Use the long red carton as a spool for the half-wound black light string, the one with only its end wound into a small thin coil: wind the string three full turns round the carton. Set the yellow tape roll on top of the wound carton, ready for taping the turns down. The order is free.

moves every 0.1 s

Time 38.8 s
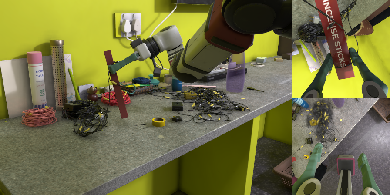C518 R611523498489597522593518467100e642493436 L471550470414546478511476404043e527538424

L504503503486509494500
L503503503487509494500
L503504504487510494500
L503504504487511493500
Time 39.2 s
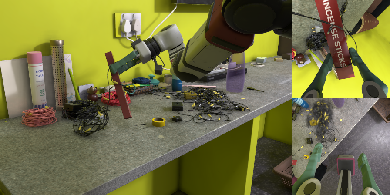C518 R611523498489597522593518467100e642493436 L472552472416551481494456410043e527538424

L504503503487511493500
L503503503488511493500
L503503505488510492500
L503502505488510492500
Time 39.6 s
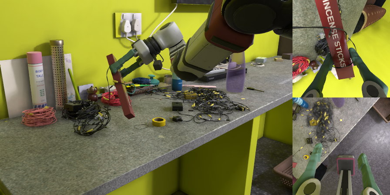C518 R611523498489597522593518467100e642493436 L474553474420557484474442423043e527537425

L503501505489510491500
L503501505490510491500
L502500506490510490500
L502500506490510489500
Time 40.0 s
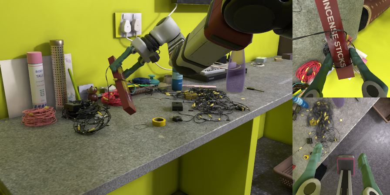C518 R611523498489597522593518467100e642493436 L475554476427566486454436439043e527534426

L502499507491509488500
L502498507492509486500
L502497507495508485500
L501497505497506484500
